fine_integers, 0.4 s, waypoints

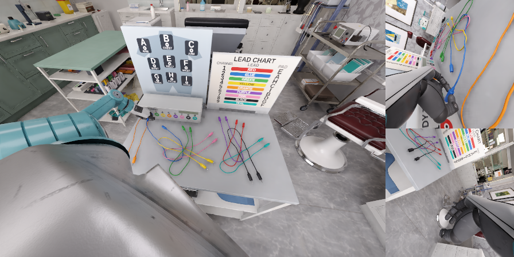R 430 -339 179, 24 -34 -91, 82 57 0, 24, tips 15 27 124, 21 66 125, 4 66 125. L 329 626 33, 30 22 -93, -57 82 1, 2, tips 18 -35 106, 19 -58 108, 6 -45 62. Base. Head 43 50. Camera 110 53 602, 47 44 -76, 68 -73 0
42955,-33877,17864,12709,24304,-2782,2402,1521,2722,12397,2104,6618,12518,417,6629,12496,32877,62609,3316,-8308,26478,1687,208,1778,-3455,10588,1890,-5802,10766,612,-4524,6194,0,0,0,7524,8709

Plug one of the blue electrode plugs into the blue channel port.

42952,-33880,17865,12709,24304,-2781,2402,1522,2682,12414,2103,6648,12524,419,6691,12513,33232,62884,3422,-8307,26482,1701,0,1871,-4252,10225,2035,-4933,10260,611,-4479,6252,-1,-1,0,7524,8709
